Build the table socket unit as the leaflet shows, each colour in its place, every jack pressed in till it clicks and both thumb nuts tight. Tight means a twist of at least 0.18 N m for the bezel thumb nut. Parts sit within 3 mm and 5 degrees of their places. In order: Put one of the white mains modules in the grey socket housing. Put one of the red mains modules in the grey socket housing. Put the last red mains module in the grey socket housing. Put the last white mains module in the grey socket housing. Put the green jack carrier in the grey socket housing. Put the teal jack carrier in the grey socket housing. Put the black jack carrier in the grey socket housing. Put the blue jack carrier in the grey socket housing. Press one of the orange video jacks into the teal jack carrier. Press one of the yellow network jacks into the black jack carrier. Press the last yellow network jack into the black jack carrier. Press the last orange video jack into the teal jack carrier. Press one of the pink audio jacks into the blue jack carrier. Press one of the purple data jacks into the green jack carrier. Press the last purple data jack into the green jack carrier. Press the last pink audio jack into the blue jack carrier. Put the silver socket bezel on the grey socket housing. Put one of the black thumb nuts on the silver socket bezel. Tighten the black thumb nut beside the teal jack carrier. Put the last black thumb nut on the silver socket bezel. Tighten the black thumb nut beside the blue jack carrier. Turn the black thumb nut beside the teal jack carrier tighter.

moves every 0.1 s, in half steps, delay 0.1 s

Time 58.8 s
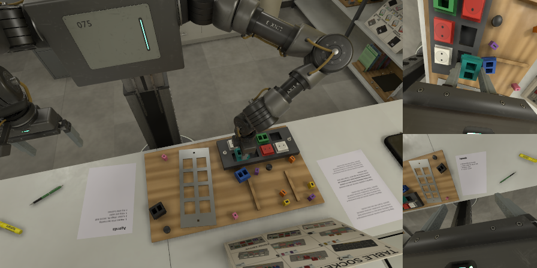C557 R400629325500600500402500480110e341543316 L530710363500600499520499402039e581609379

L494530514
L499516503
hold
L500500500
hold
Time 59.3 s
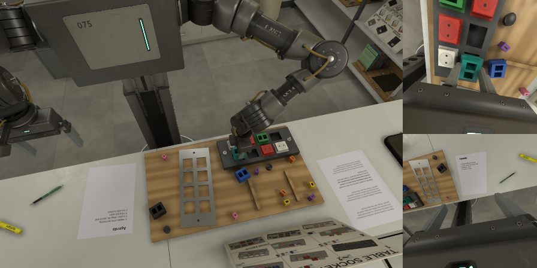C557 R400629325500600500402500480110e341543316 L530714365500600500520500402039e580612380

L500500500
L500506500
L500512500
L500516500
L500518500
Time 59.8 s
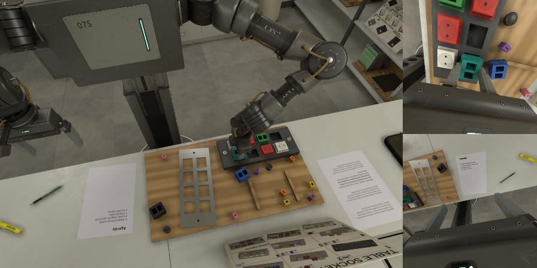C557 R400630325500600500402500480110e341543316 L530716365500600500520500402039e580613380

L499522498
L500526500
L500524500
L500518500
L500510500
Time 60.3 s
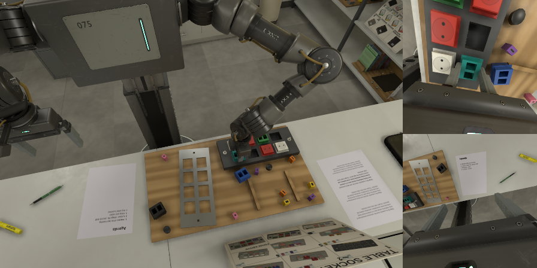C557 R400630325500600500402500480110e341543316 L530722365500600500520500402039e579617380

L498506501
hold
hold
L500502500500498500514
L500502500500498500509
L500502500500500500500
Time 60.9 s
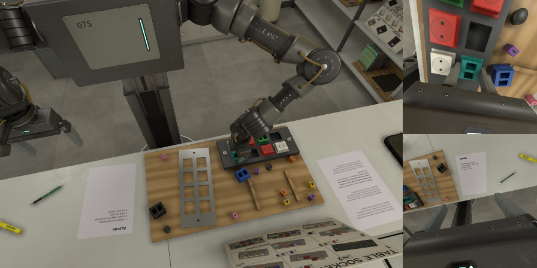C557 R400630325500600500402500480110e341543316 L530723365500600500520500402049e579618381

hold
hold
hold
L500492500
L500480500
L494464496500500500506
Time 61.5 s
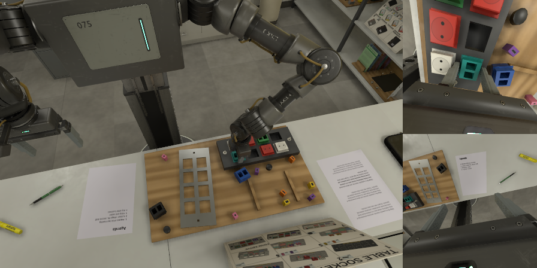C557 R400630325500600500402500480110e341543316 L530721365500600500520500402048e579617381

L484450488500498500500
L462454474500494500500e477480449
L436472458502492499500
L414490442502490499500
L398496430500488500500
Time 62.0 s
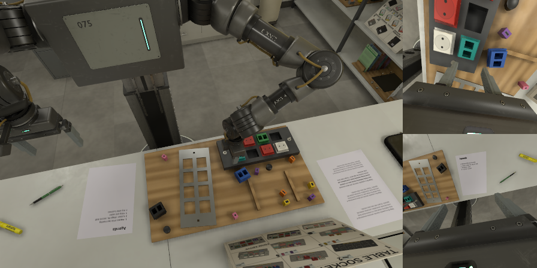C557 R400629325500600500402500480110e341543316 L517713356500600500526500403054e571614365

L394500427500486500500
L393500427500486500500e394508406
L391498428500486500500
L393498427500486500500
L392500426500486500500
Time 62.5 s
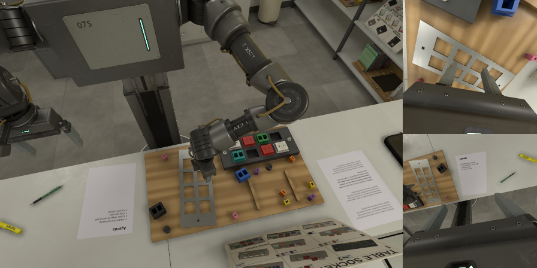C557 R400629325500600500402500480110e341543316 L492713339500600500537500407054e549617346

L393500427500486500500
L391500428500486500500
L393500427498486501500e385498463
L398504430498488501500
L405510434498488501500
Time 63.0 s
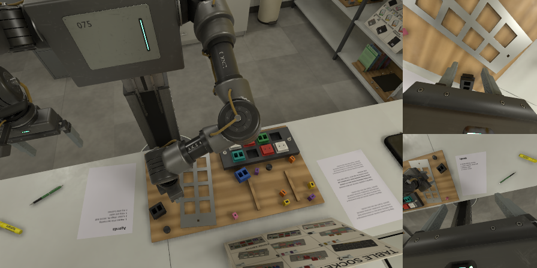C557 R400630325500600500402500480110e341543316 L463713319500600500548500413054e519619333

L423518449500490500500
L449522464498494501500
L472518479498496501500
hold
hold
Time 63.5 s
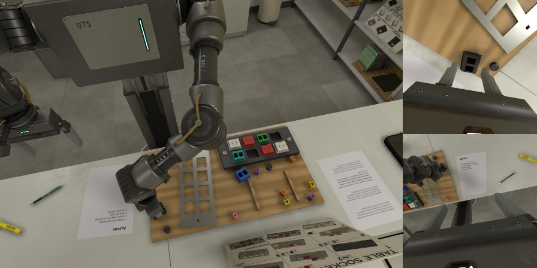C557 R399630325500600500402500480110e341543316 L448717309500600501554501416054e497621332

hold
hold
L500512500
L500524500
L501528502
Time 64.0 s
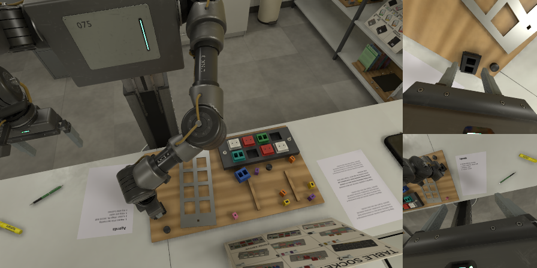C557 R400630325500600500402500480110e341543316 L448719309500600500554500416054e497622332

L501524502
L501520502
L500514500
hold
hold
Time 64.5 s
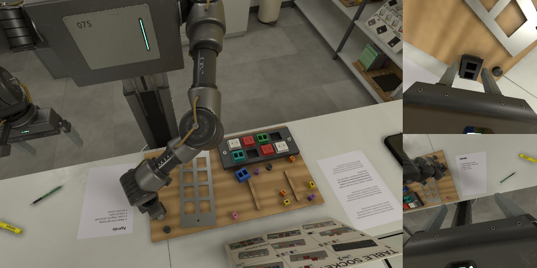C557 R400630325500600500402500480110e341543316 L448724309500600500554500416054e495625333

L500500500500500500477
hold
hold
hold
hold
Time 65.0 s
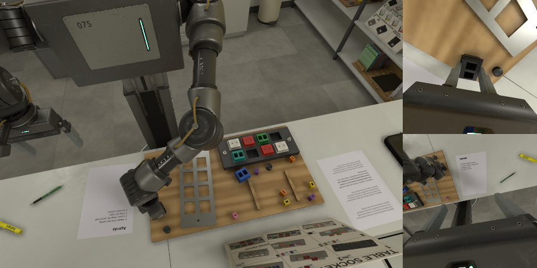C557 R400630325500600500402500480110e341543316 L448724309500600500554500416039e495625333

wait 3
L500486500
L500470500
L502446499
L505428503e522452483
L516430510500502500500e534446483
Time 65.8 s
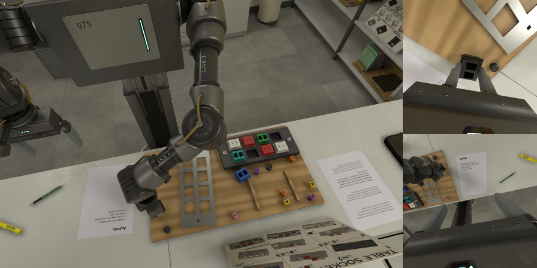C557 R400630325500600500402500480110e341543316 L448716309500600500554500416039e497622332

L534444521500504500500e546448485
L560470537502506499500e572464496
L585488550502508499500
L602500562502510499500
L607500566500512500500
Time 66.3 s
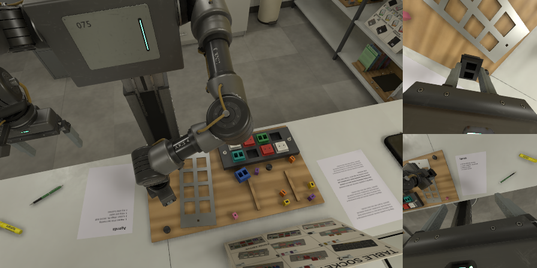C557 R399630325500600500402500480110e341543316 L462706318500600500550500413039e513612330

L610500568500512500500
L605500565502512499500e605492540
L605500565502512499500e603488547
L607500566500512500500e604488557
L609500566500512500500
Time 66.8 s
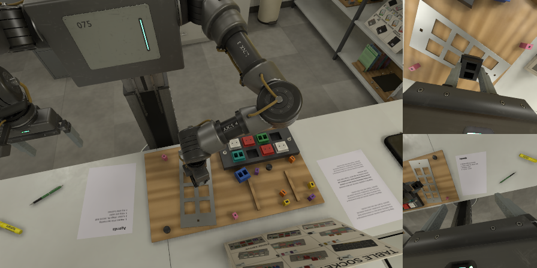C557 R399630324500600500402500480110e341543316 L494706337500600499539499408039e548610343

L607500566502512499500
L607500566502512499500
L607500566500512500500
L607500566500512500500
L605500565500510500500
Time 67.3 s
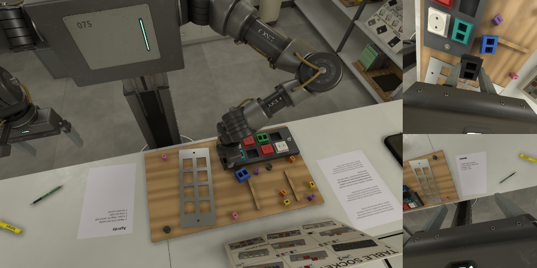C557 R400630325500600500402500480110e341543316 L520706353500600500529500404039e570608362

L602502562500510500500
L594506558500510500500
L574520546500508500500
L552534532499506498500
L526536515
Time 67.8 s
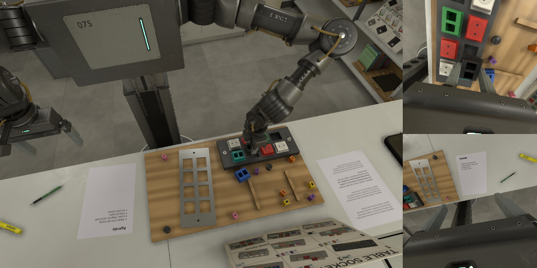C557 R400629325500600500402500480110e341543316 L543709367500600500521500402039e587605392

L508528504
L500514500500500500500
hold
L500500500
hold
